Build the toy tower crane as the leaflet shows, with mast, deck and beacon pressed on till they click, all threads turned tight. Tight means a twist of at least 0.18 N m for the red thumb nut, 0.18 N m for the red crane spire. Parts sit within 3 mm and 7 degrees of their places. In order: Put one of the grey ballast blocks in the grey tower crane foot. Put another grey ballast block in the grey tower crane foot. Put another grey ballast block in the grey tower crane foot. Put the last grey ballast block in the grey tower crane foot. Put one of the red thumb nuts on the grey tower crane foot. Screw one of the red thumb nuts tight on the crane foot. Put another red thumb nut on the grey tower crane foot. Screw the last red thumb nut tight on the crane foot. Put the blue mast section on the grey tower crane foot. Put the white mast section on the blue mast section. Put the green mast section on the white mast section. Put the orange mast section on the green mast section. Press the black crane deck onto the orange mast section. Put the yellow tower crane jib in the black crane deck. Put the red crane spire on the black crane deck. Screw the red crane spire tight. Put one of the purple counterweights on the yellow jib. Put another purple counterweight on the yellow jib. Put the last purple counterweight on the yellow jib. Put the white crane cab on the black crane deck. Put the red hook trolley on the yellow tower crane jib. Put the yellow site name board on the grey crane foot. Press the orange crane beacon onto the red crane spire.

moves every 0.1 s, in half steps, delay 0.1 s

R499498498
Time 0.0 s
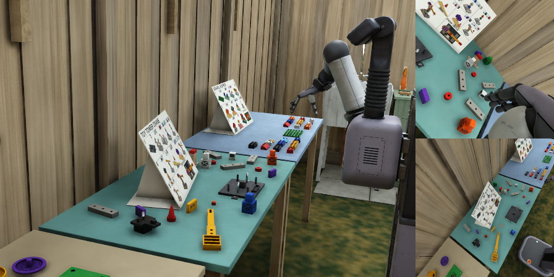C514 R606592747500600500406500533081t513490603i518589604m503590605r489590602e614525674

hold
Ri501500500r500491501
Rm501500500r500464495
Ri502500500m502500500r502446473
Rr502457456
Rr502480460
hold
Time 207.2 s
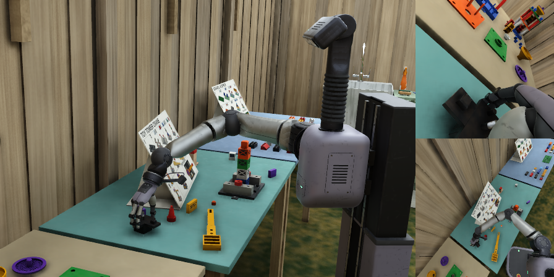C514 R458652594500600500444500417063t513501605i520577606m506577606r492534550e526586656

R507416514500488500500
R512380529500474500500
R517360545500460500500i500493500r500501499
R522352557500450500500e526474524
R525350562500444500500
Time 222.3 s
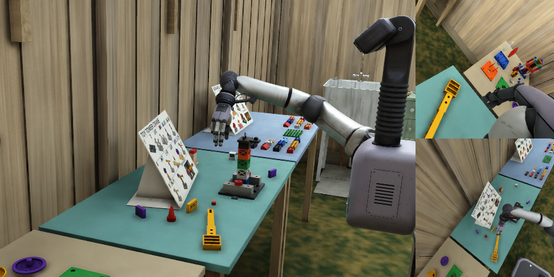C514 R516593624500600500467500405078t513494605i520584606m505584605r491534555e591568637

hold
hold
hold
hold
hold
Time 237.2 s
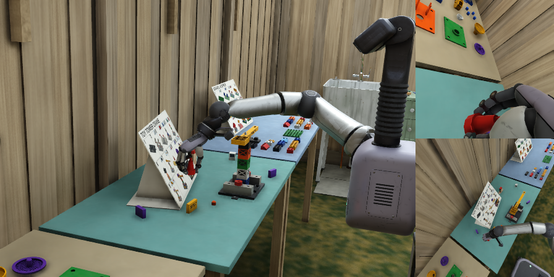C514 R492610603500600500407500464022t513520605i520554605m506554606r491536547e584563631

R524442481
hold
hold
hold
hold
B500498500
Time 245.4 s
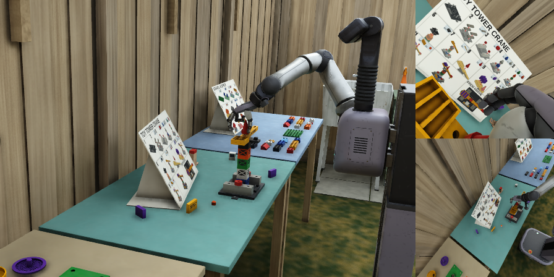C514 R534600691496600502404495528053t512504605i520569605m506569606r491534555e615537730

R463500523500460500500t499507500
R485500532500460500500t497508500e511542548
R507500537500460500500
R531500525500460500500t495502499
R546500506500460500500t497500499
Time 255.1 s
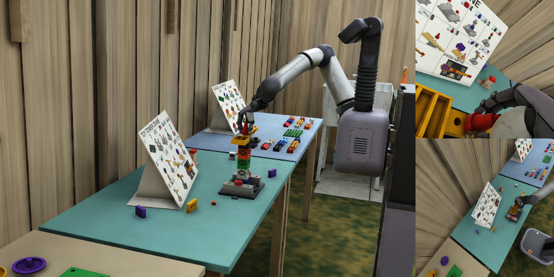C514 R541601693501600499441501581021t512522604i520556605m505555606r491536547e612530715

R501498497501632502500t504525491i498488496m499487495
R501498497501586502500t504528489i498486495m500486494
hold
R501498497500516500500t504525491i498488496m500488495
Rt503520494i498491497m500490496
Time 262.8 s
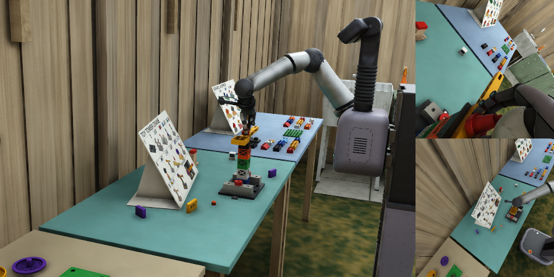C514 R541602693500600500534500594019t505523603i521553605m506556605r491536547e599534697

hold
Rt519527489i497486495
hold
R502494499
hold
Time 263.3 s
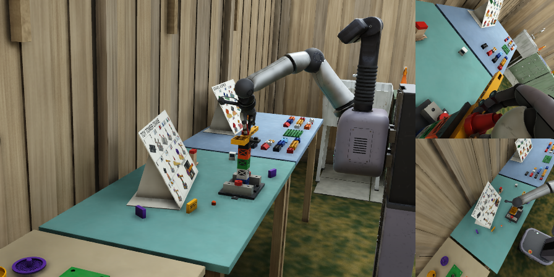C514 R541602692500600500534500594020t507523604i521554605m506556605r491536547e599533697

Rt519528488i496485494
hold
hold
R503496501500552500500
R503496501501592502500e465528466
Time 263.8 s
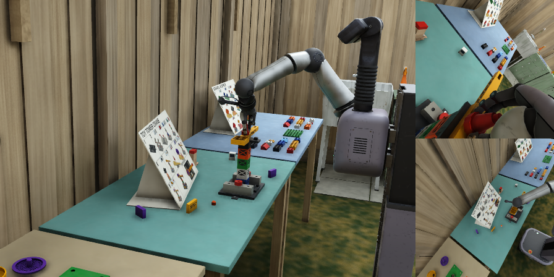C514 R541601692500600500538500592020t509523604i520555605m506556605r491536547e598534697

R500496500502592499500
hold
R500496500500528500500
hold
hold
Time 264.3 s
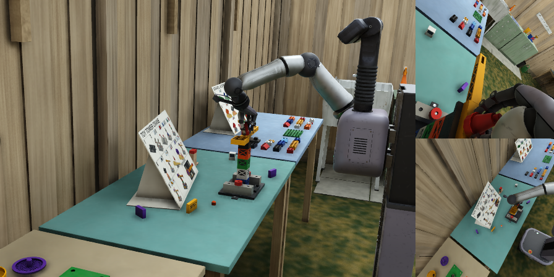C514 R541601692500600500570500571020t506523604i521555605m506556605r491536547e594537693

hold
Rt516522493i497487496m498491497
R502496499500502500500t506507499i499496499m499497499
R502496499500492500500t500499500i500501500m500501500
R502496499500474500500t501498500i500503500m501502500
R502496499500434500500t502497500i500504500m501503500
R500498500500392500500t502496500i500504500m501504500e550458519
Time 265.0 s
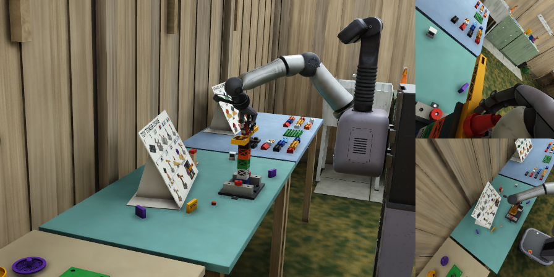C514 R541601693500600500567500574024t504521604i521556605m506557605r491536547e595537693

R500498500500362500500t505492500i500506500m500507500r500499504
R502498499500346500500t505495500i499505500m499504500r500498505e578452561
R501498497500340500500t505498500r500498506
R502498495500338500500r500499504e582476604
R502498495500338500500t502501501r500500503
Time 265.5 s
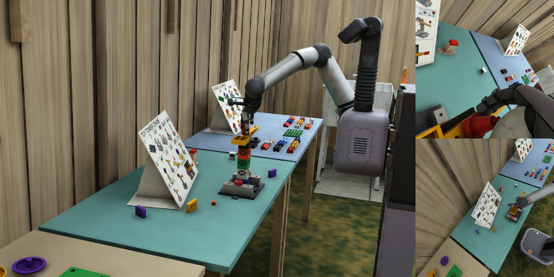C514 R541601693500600499487501599037t510514604i520563605m506563605r491534552e607528700

R502498495501338502500e573518640
R503498496501338502500
R503498496501340502500r500500501e552574655
R501498497501348502500e533600649
R499498498502356504500
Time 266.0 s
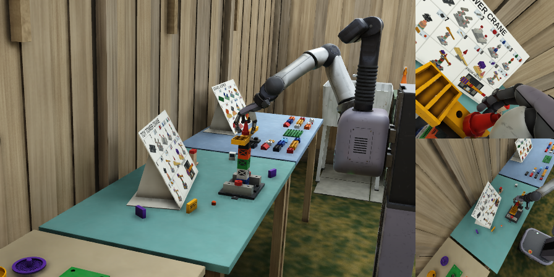C514 R541601692502600499402502522036t512515605i520564605m506563605r491534555e622536733

R498498501500388504500
R499498503500430504500
hold
hold
hold
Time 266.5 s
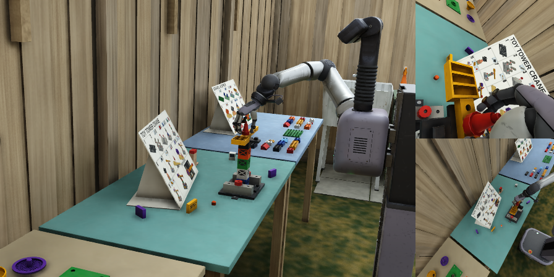C514 R541601693500600500407500463036t512515605i520564605m506563605r491534555e623548744

hold
Rt500502500i500499500
Rt500506500i500495500m500495500
hold
Rt500506500i500495500m500495500
R498500496502504499500t500506500i500495500m500495500
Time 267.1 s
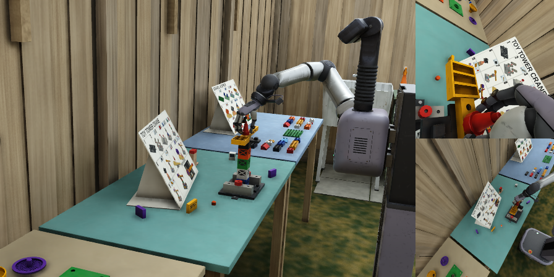C514 R541601693500600500407500462028t512519605i520560605m506560605r491534555e623548744

R498498496500514500500t500503500i500497500m500495500
R499498498500528500500i500499500m499500500e502480486
R501500497500552500500t502513496i499495498m499496498r500500499
R501500497500576500500t503523492i499490497m499491496r500500497
R501500497500594500500t505529488i498486495m500487494e492428423
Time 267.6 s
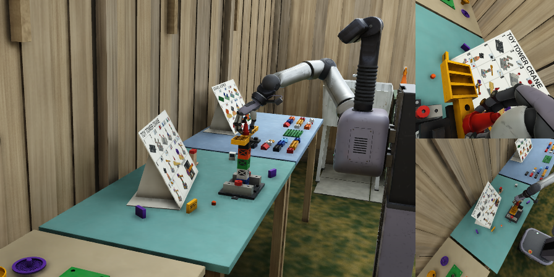C514 R541601693500600500403500475024t511522605i520558605m505557605r491534555e623545742

R499498498501598502500i498486496
R498498501501574502500t511527489i497486496m499485494r500500498
R498498501501544502500t513527489r500500498
Ri497489496r500500498
Rt515527489m499484494r500500498
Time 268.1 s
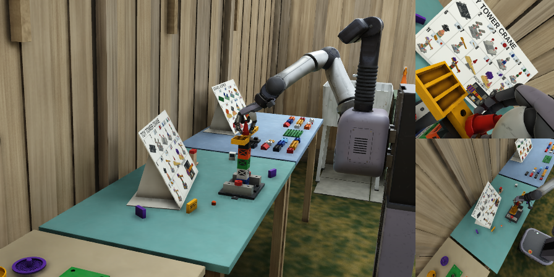C514 R541601692500600500404500528019t505524603i521554605m505558605r491534551e621533728

hold
Rt517527489i496488496r500501498
R499498503500508500500
R499498503500534500500
R499498503499558498500t517528489r500501498e479478450
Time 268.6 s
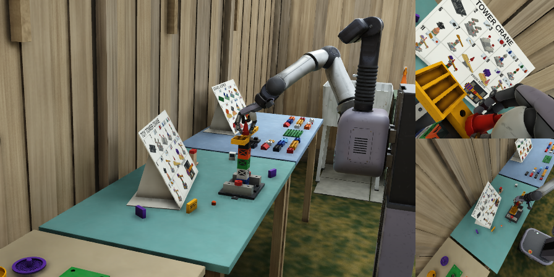C514 R541601692500600500406499533019t506524604i522555605m504557605r491535548e621532727

R499498503500556500500
Rt515528488i497485495m500489495
R500498496500518500500
hold
hold
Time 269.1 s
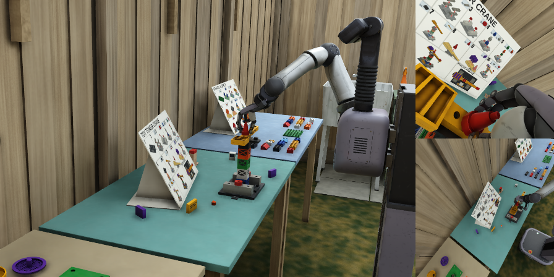C514 R541601693500600501416499555018t508524604i521556605m505554604r491536547e619529721

hold
R498494496t516528488i497484495m500491496
R498492496
hold
R497492495t517528488i496483494
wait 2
R497492495498500501500t509515495i497491497m500496498
Rt499500500i500499500m500501500
Rt500499500i500501500m500502500
Rt501498500i500503500m500503500
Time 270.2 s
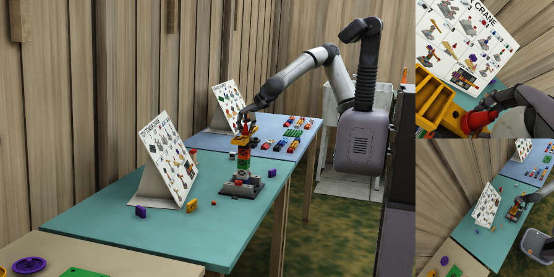C514 R541601693500600501417500555019t508524604i522557605m504553604r491536547e619529721

Rt502497500i500504500m500504500
Rt503492500i500507500m500508501r500499502
Rt504487500i499508500m501513501r500499504
R501494497t503490500m501509501r500499504
R501464497t502495500r500499505
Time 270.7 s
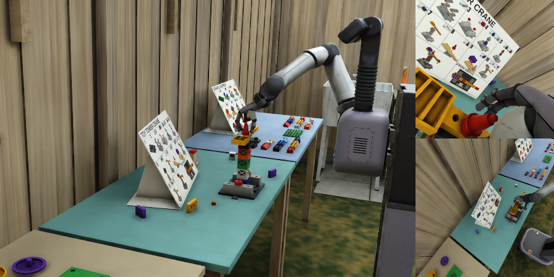C514 R541600693500600500417500555036t511515604i522565606m504563605r491535549e619529721

R501426497t501500500i499501500r500499505
R501392497e522498513
R501380497e517504520
R502406499e509506518
hold
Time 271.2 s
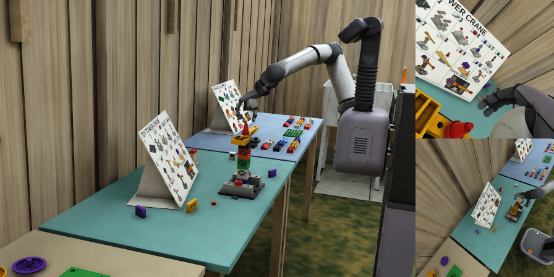C514 R541586692500600500417500555044t512511604i520568606m505567605r491534555e622529722

R501478497
hold
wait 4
R499500498
R496502497
hold
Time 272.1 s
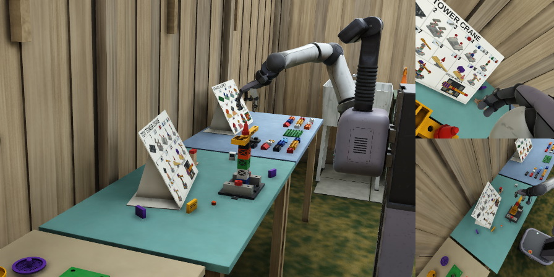C514 R541580693500600500417500555044t512511604i520568606m505567605r491534555e623529723

hold
hold
hold
B502499500
B510494499
B522486499
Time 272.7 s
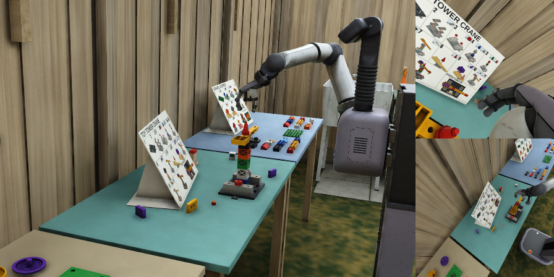C514 R540580693500600500417500555044t512511604i520568606m505567605r491534555e622529723

B533479498
B542473498
B549469498
R500500500 B552467497
B551468497
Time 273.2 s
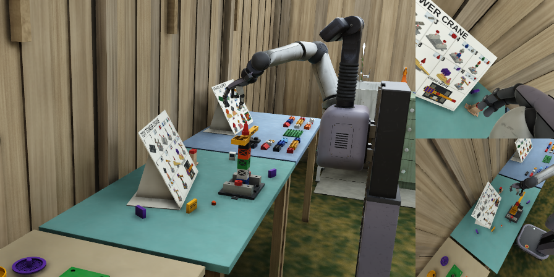C514 R527580710500600500417500556044t512511604i520568606m505567605r491534555e609529740

B548470497
B542474498
B533479498
B522486499
B510493500
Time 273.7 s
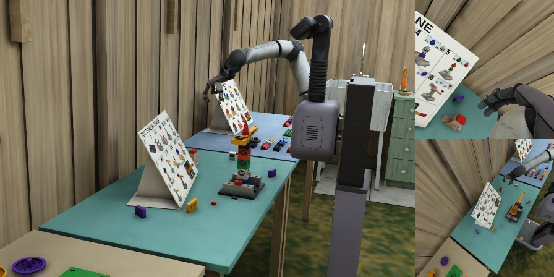C514 R509580734500600500418500557044t512511604i520568606m505567605r491534555e592529763

hold
hold
hold
hold
hold
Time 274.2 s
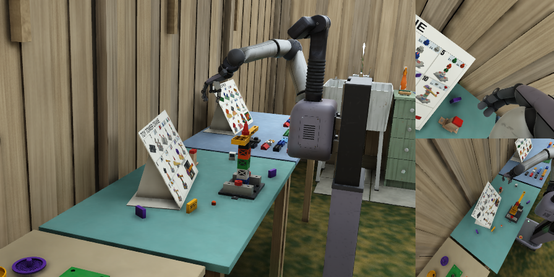C514 R508580735500600500418500557044t512511604i520568606m505567605r491534555e590529765

hold
hold
R463498524500472500500t500501500i500499500
R423500552500444500500t501509499i499496499m500496499
R391510576500422500500t500504500i500496500m500497500
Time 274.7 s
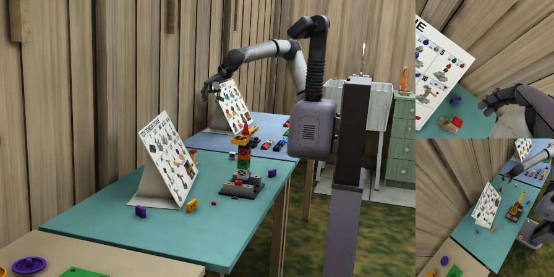C514 R506580737500600500414500551044t513511604i520567606m505567605r491534555e589531768

R381526588500416500500t500508499i500496499m500496499e440586570
R386554585501420502500t501517497i499491499m500491498r500500498e433596562
R398582576502428504500t500503500i500498500m500498500r501500500e432600552
R415610565502438504500t500494501i500502501m500501501r500500501e440596541
R431628554502450504500e445594533
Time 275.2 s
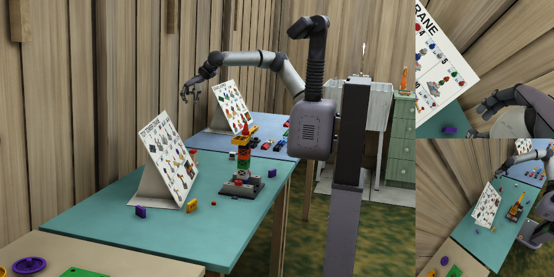C514 R484589753501600499400501500023t513524603i519560605m505560604r492534554e576549780

R445640545501458502500e450592524
R451646540501462502500m500501500e450596517
R452648537501464502500e450600508
R453648536501466502500e447604498
R455646535501468502500e447610490
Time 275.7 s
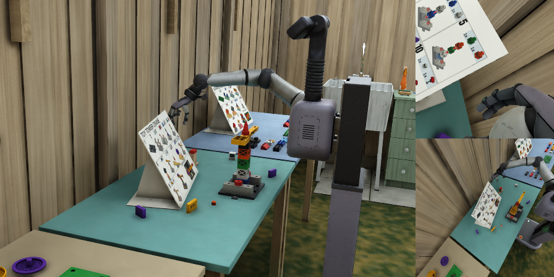C514 R473614762500600500404500474035t513515604i520563606m505563605r491534555e568564783

R460642530501470502500
R469630523501476502500
R481612515501484502500
R490576507
hold
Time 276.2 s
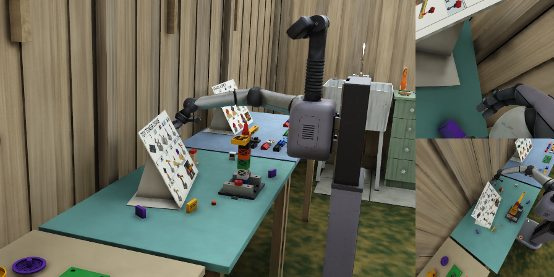C514 R465643768500600500410500455035t513515604i520563606m505563605r491534556e558586779

R500514500502498499500
hold
hold
R501498497500500500500
R501500497t500505500i500495500m500496500
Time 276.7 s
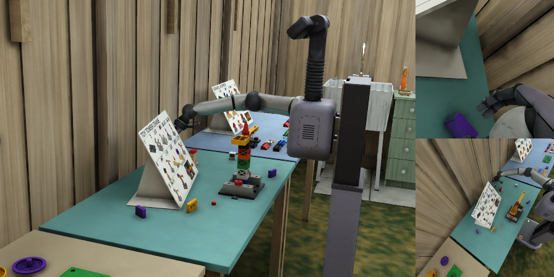C514 R465646768500600500411500454035t513515604i520563606m505563605r491534556e557587778

R501516497i500494500
R501534497t500505500i500494500m500495500
R500542496t500504500i500494500m500495500
R500536496t500504500i500494500m500495500
R501522497t500504500i500494500m500495500
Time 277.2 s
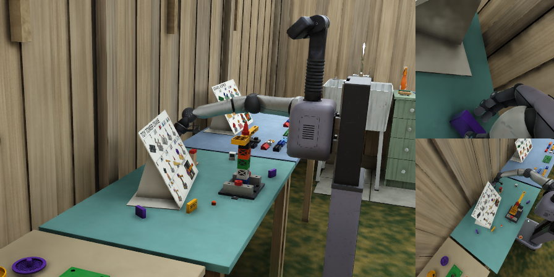C514 R465651768500600500411500454022t513521604i520555606m505557605r491534556e557590777

Rt500504500i500494500m500495500
Rt499504500i500494500m500495500
Rt499504500i500493499m500495500
Rt499500500i500498499m500495500
Rt500502500i500498499m500499500
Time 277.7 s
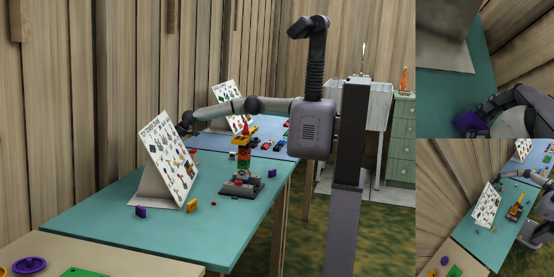C514 R465653768500600500411500454012t512525605i520548606m505550605r491534556e556591777

Rt501508498i499496499m500499499r500500499
Rt502514496i499493498m500497498r500500497
Rt502517495i498491497m500494497
hold
Ri498491497m499493497r500500498
Rr500500498
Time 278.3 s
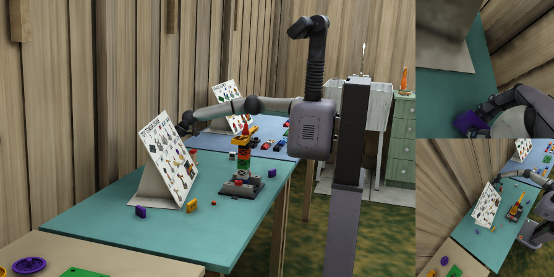C514 R465653768500600500411500454009t512526605i521547606m505549605r491534551e556591777

Rr500500498
Rr500500498
hold
Rr500501498
hold
R503498496
Rr500501498
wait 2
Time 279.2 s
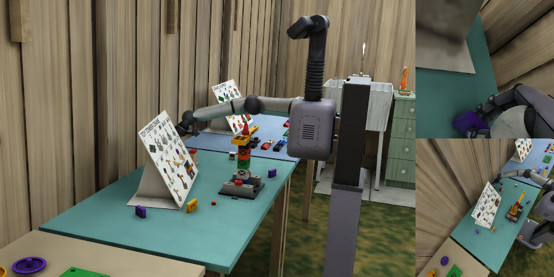C514 R465653768500600500411500454009t512526605i521547606m505549605r491536547e556591777

hold
R504458495502496499500
R510418493502492499500
R522380486505486497500
R537366480509478495500e528424524
R546358476512472493500e526428520
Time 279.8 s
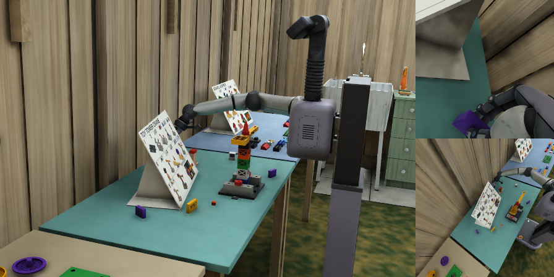C514 R466644767501600501413501451009t512526605i521547606m505549605r491536547e558585779

R550356474513470491500
R550354474513470491500
R551354473514470493500
R550354471514468493500
R552356470514468493500
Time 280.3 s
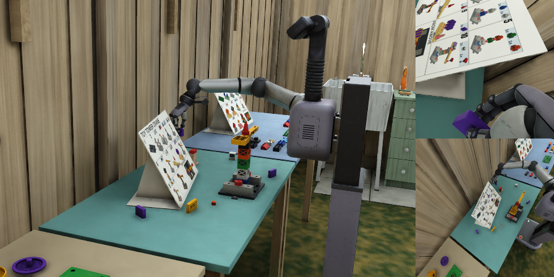C514 R476613763505599511425511434009t512526605i521547606m505549605r491536547e564568781

R550356471515468494500
R550362474513470495500t503516495i497490496r500501500e511444478
R537398480510478497500
hold
hold
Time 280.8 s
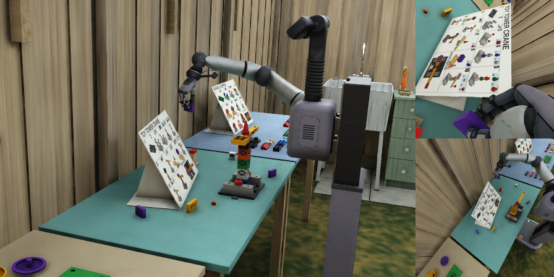C514 R485588758505598521440519422009t512526605i520547606m505549605r491536547e566558778

R503492496
hold
hold
B499501500
B496504500
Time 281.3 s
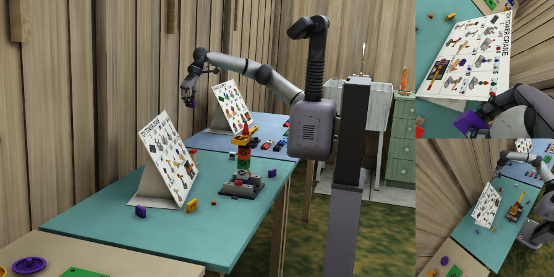C514 R486586758505598521441520422009t512526605i519547606m505549605r491536547e566557777

B489510500
B480518500
B472525500
B466532500
B460537500
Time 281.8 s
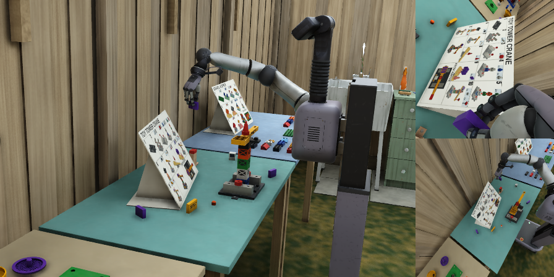C514 R492586747505598521441520422009t512526605i519547606m505549605r491536547e574557764

B456541500
B453544500
B451545500
B450546500
B451545500
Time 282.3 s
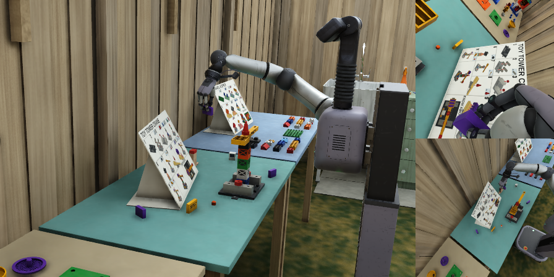C514 R506586720505598521441520422009t512526605i519547606m505549605r491536547e586557739

B454543500
B458539500
B462535500
B468530500
B475523500
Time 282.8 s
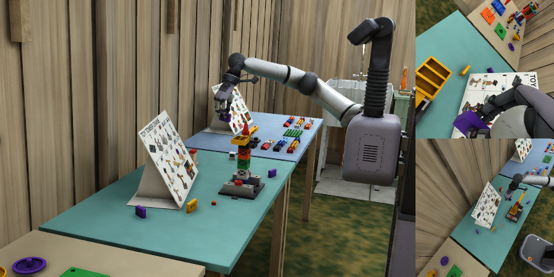C514 R522586691505598521441520422009t512526605i519547606m505549605r491536547e602557711

R498500501 B483516499
B491508500
hold
hold
hold
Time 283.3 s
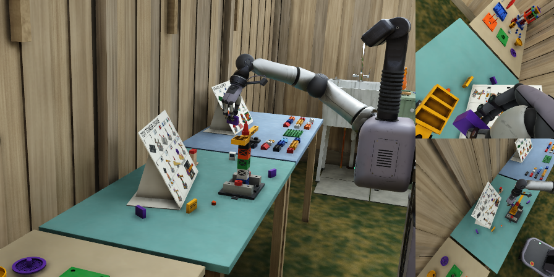C514 R527586681505598521441520422009t512526605i519547606m505549605r491536547e607557701

Rt501516495m500494498
hold
hold
hold
R538502482511478499500
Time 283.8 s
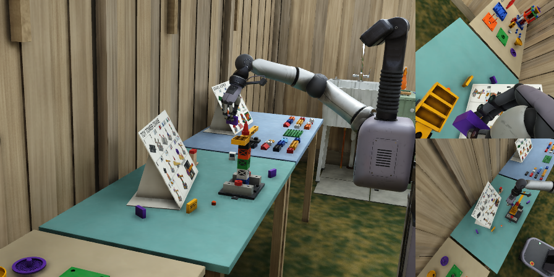C514 R526586682505598521441520422009t512526605i519547606m505549606r491536547e607557701

R570508470519458497500
R570532470519458497500
R548552479
R519550490
R506532494502496499500
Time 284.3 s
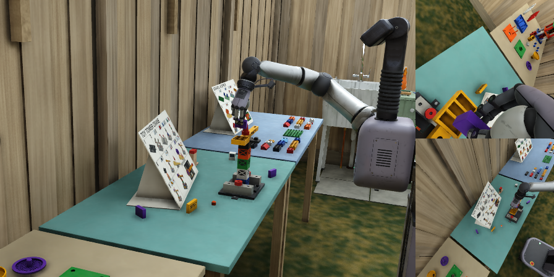C514 R536592678501595530457528414009t511526605i519547606m505549606r491536547e612557706

hold
R503502496
Rt503516495i499491497m500493497
hold
hold
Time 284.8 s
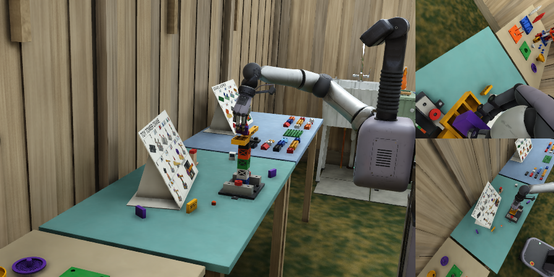C514 R536595678501595530458528413009t512526605i520547606m506549606r491536547e613558706

R502504499496502502500
R504510498496502505500
R504512498
R504512498
R501508497
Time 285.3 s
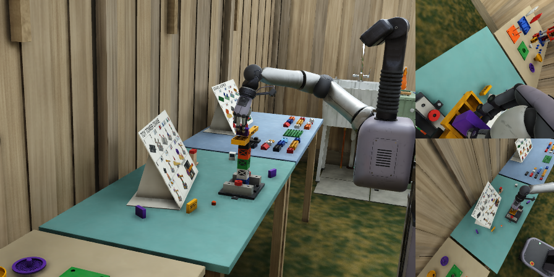C514 R536596678499596529457526413009t512526605i521547606m506549606r491536547e614559707

R500506496
hold
R502502495
R503502494
Rt504516495m499493496
